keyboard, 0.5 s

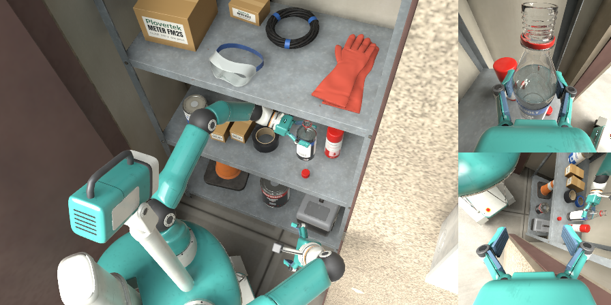R 33 1273 428, -36 77 52, 26 -46 85, 96. L 138 1461 907, 89 23 -40, -41 -1 -91, 67. Camera 2299, -10 86 50, 99 12 0

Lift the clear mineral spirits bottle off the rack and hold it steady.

R> a17 f100 w74 i13 e21 j20 L> a8 r7 s96 e22 x4
